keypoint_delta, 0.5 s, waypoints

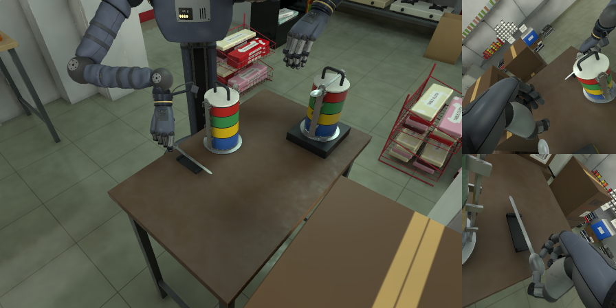R -202 703 781, 0 100 -1, 6 -1 -100, 15, tips 17 25 107, 18 67 109, 6 44 67, -10 40 59, -21 40 54. L 181 410 819, -7 100 -7, 70 10 71, 26, tips 15 -26 124, 21 -68 126, 4 -67 125, -12 -68 122, -28 -70 109. Camera 734, 0 69 73, 100 0 0

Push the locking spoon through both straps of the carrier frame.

R500498500501500485499500514t501506498i501493497m500501496r500502497l501501500 L500500500497500497503500503t500500500i500500500m500501500r500500500l500500500
